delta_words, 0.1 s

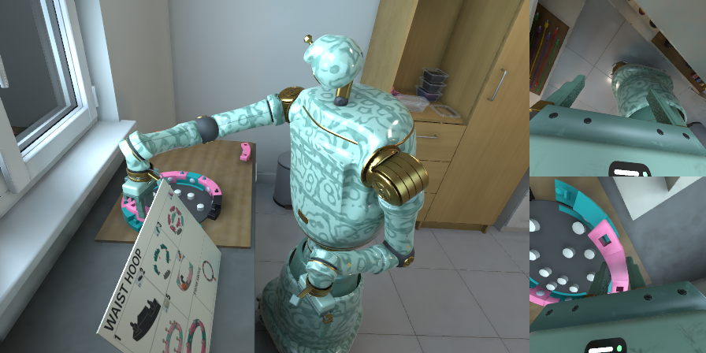R -298 648 767, 0 100 0, -29 0 -96, 30. L 204 841 580, 0 100 0, -45 0 89, 110. Base. Camera 1533, 5 54 84, 100 -8 0

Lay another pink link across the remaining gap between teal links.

R left 1 down 11 tipaway 0 close 29 L right 0 B500500500
